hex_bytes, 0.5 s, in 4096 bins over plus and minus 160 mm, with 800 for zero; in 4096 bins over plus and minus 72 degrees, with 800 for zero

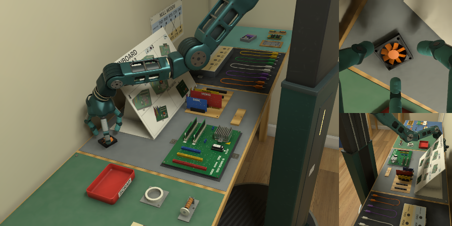R -269 685 956, 0 100 1, 96 0 -27, 68, tips 0 -42 153, 37 21 153, -37 21 153. Base. Camera 723, -4 54 84, 100 7 0

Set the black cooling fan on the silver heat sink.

7E97F09278057ED7F2894800800800800800800800800800800800800
